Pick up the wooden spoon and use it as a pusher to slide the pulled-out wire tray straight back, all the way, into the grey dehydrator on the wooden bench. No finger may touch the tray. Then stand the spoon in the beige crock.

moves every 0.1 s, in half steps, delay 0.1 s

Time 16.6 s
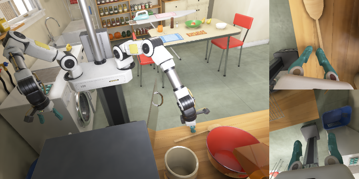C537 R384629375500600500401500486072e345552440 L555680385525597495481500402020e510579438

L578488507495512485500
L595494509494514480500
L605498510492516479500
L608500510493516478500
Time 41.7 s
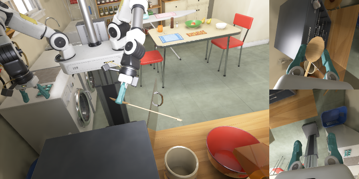C537 R384595375500600500401500486072e345518440 L473595358462567436491566574041e502517456

L549476488487488540500e577564525
L549476488486488539500
L548478490486488539500
L546480488486490539500
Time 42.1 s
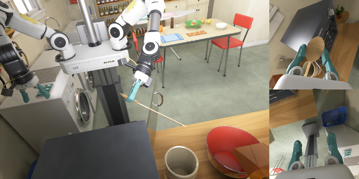C537 R384595375500600500401500486072e345518440 L483590354451549427467567567041e517528461

L545482487485490540500
L543482485483488539500
L543482485485488537500
L546482485485488537500
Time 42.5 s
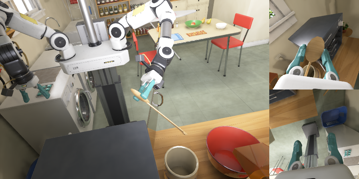C537 R384595375500600500401500486072e345518440 L493586351447527420445561557041e527542465

L545484484485488537500
L545484484485486537500
L545484484485486537500
L546486485485486537500
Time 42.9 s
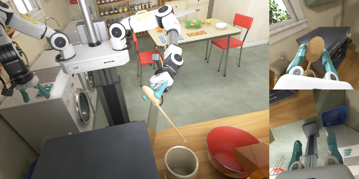C537 R384595375500600500401500486072e345518440 L502583348449506414427550546041e531556467

L546490485485486537500
L542496487487486534500
L536504490488488530500
L527518495491492522500
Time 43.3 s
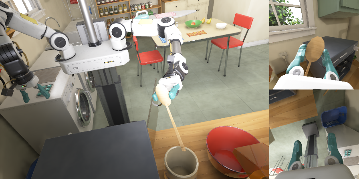C537 R384595375500600500401500486072e345518440 L511582344459486410412533535041e532569467

L514524497493494513500
L503518500
hold
hold
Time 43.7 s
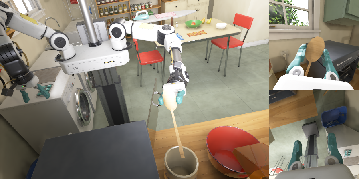C537 R384595375500600500401500486072e345518440 L515586343465477409408524530041e531577466

hold
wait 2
L497496503
L494496503
hold
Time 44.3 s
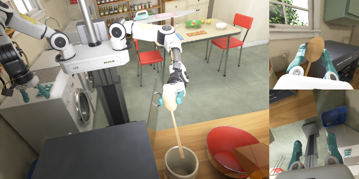C537 R384595375500600500401500486072e345518440 L515586343465477409408525530041e531577466

hold
hold
L499512501
L499530501
L499558501
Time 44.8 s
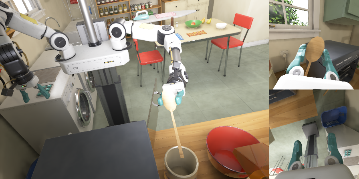C537 R384595375500600500401500486072e345518440 L515586343465477409408525530041e531578466

L500578503
L500590503
L499592501
L499588501
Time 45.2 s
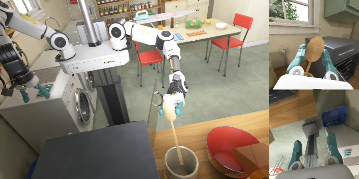C537 R384595375500600500401500486072e345518440 L515601343465477409408525530041e528585464

L499586501
L499574501
L499560501
L499544501
